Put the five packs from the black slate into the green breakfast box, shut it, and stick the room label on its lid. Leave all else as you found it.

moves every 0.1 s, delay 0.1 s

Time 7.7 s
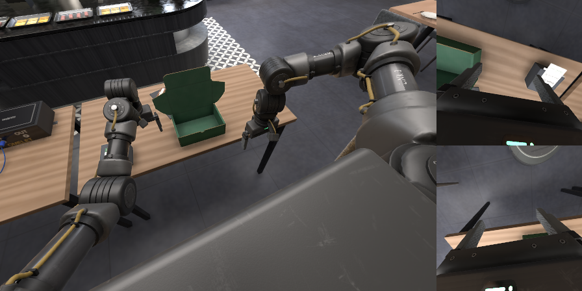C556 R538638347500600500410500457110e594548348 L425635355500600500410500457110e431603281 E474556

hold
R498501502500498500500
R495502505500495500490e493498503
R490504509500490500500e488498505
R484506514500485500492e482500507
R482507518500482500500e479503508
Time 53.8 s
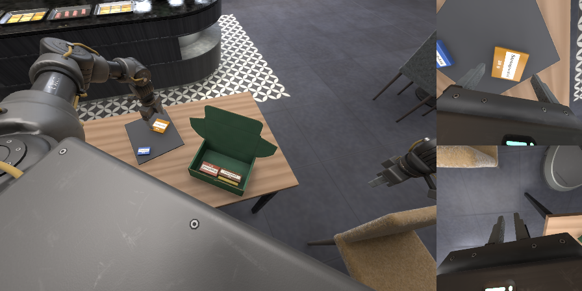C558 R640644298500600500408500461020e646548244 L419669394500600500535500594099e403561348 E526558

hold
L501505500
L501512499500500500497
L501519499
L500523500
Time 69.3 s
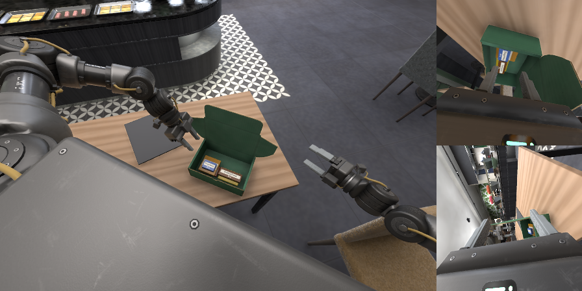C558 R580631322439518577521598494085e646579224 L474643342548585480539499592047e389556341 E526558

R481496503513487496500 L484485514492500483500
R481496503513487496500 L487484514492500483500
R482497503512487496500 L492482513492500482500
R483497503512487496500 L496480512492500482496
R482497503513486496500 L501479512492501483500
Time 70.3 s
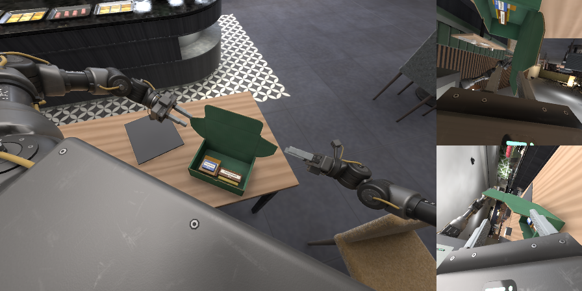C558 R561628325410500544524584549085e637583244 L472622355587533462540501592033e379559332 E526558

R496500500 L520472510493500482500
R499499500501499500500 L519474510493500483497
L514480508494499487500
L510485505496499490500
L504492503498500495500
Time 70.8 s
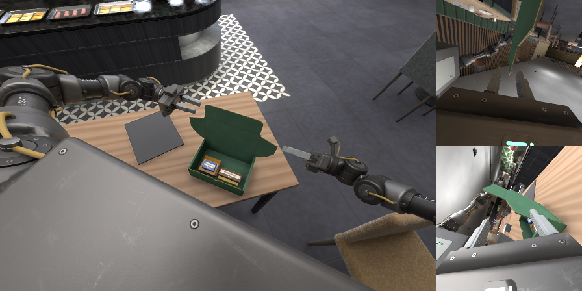C558 R559627325408500540523582553085e636583247 L481610360592504460540501592030e383568333 E526558

L502498501499500498500
hold
L500500499
hold
L502500499
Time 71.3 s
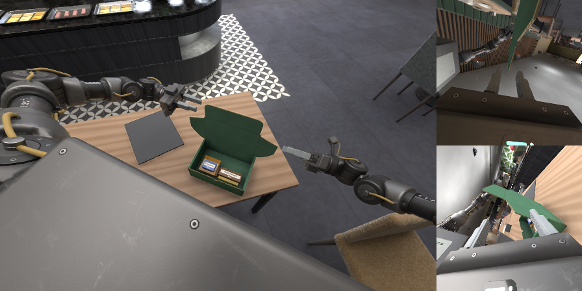C558 R559627325408500540523582553085e636583247 L482608360592500460540501592030e384570333 E526558

R499500500501500499500 L506500497
L512500494499500501495
L519500492e506499505
L521500491
L517500493
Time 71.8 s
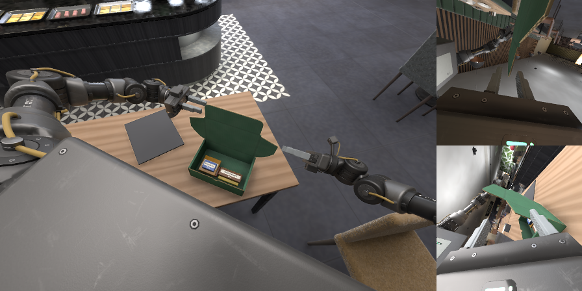C558 R559628325408500540524581554085e636582247 L489609357592500460540502592025e386571335 E526558

L510500495
hold
hold
hold
L500500500500500500475
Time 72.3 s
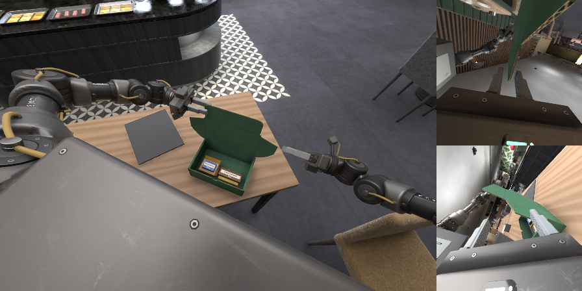C558 R559628325408500540524581554085e636583247 L491609356592500460540502592025e387571335 E526558

hold
hold
hold
hold
hold
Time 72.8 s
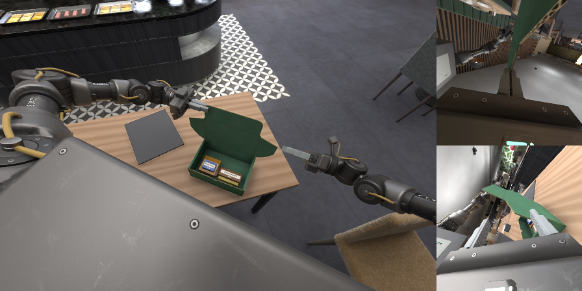C558 R559628325408500540524581554085e636583247 L491609356592500460540502592002e387571335 E526558

L500500499501500499500
L499500497503500498500
L498501494507500497500
L496501491512500494500
L495502489516500493500
L495503489517500492500
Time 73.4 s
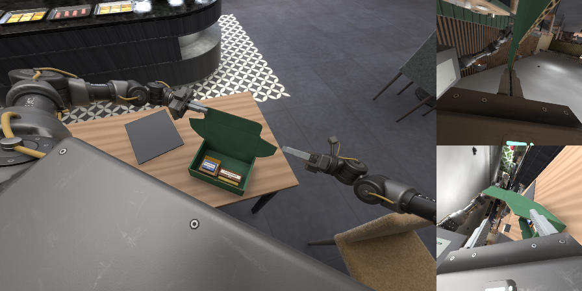C558 R559628325408500540524581554085e636583248 L490609353592500460539487591002e385570334 E526558

L495504489518500492500
R500500500 L495504489518500492500
L496505490518500492500
L496506491518500492500
L496506491518500492500
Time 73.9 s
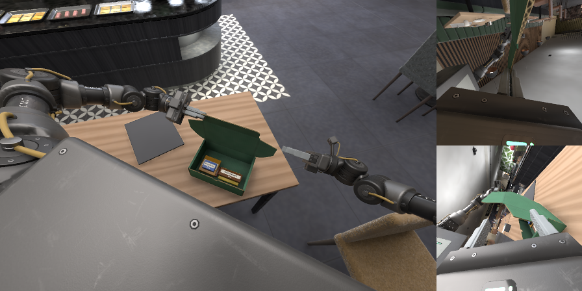C558 R559628325408500540524581554085e636583248 L488610348592501460536458583002e383569333 E526558

L496506491518499492500
L496505491518500492500
L496505491518500492500
L496506491519500492500
L497507492518500492500
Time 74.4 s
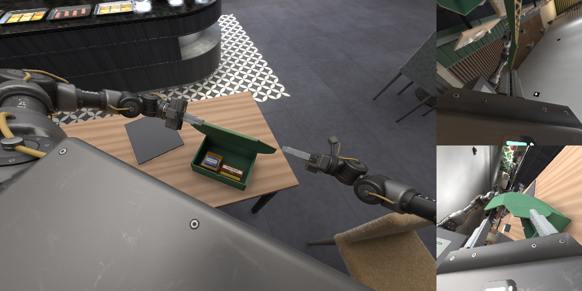C558 R559628325408500540524581554085e636582247 L486613343592501461528430566002e381569331 E526558

L497507493518500492500
L497508494518500492500
R498499502 L497508494518500492500
R494499507501500499500 L498508495518501492500e503500503
R488498517503500498500 L498508496518501492500e504500504
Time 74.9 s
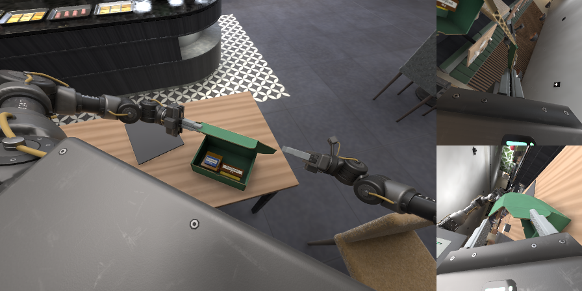C558 R558627326408500540524581554085e635583249 L484618339592501461516409537002e380569331 E526558

R481497527506499498500 L499509497518500492500
R474496534507499498500 L499509498518500492500
R469495537507500497500 L499509498518500492500
R468496532505501497500 L499509499517500492500
R466497525504501498500 L499509499518500492500
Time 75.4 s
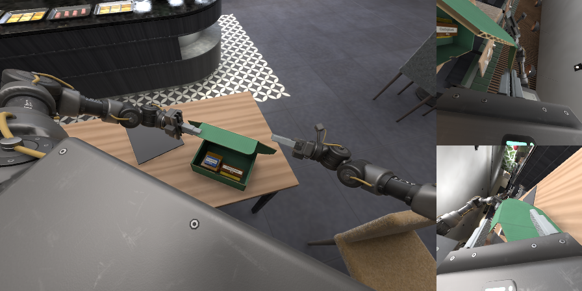C558 R546625341408500539526574562085e624585262 L484622338592500461503400507002e382571332 E526558

R467500514 L500508500518500493500
R469502503e484502514 L500508500518500493500
R472504492e492501506 L501508501518501492500
R478504481e500502499 L501508501518501492500
R481506477 L501508503518500493500
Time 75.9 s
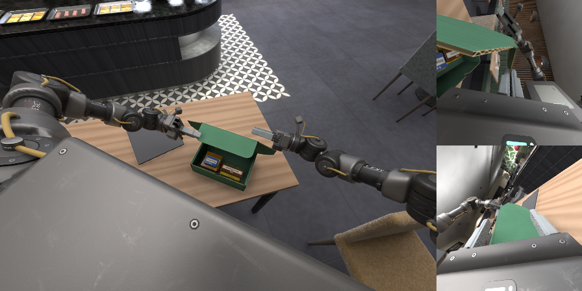C558 R531626345408500540528572564085e617587268 L484626338592500460491403478002e384573333 E526558

R479505479 L503507504518498492500
R476505485501500500500 L503506504515498493500
R475505493504500499500 L502505503510498495500
R479505499507500497495 L501503502506498497500
R484505502508500497500 L501501501503498499500
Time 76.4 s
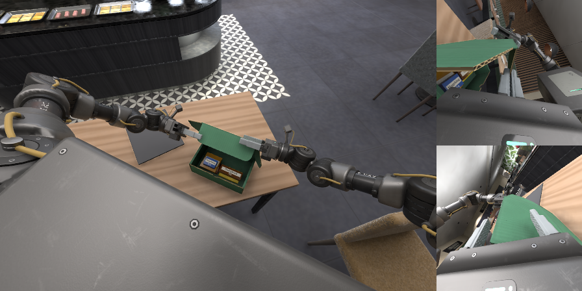C558 R520629337408500539528570565085e616589268 L484630339591500459479414454002e387575334 E526558

R491503502506500498500
R496502500
R498501500501501500500
L502499500
R499500500500501500474
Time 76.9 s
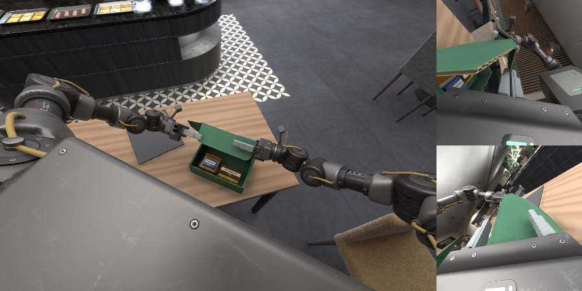C558 R516630338408501539530564571080e612590270 L484630340592500460479415452002e387575334 E526558

hold
hold
hold
hold
hold
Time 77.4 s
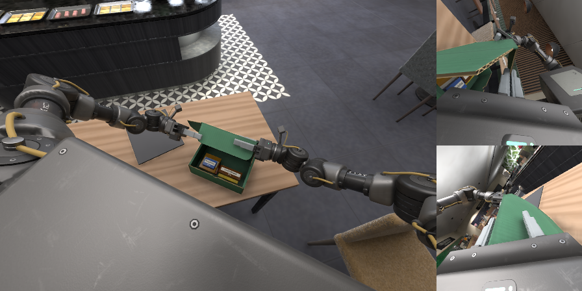C558 R516630338408501539531564571055e613590270 L484630340592500460479415452002e387575334 E526558

R498501501500500501500 L502499499500500500514
hold
hold
L500500500
L494500503
L487499506
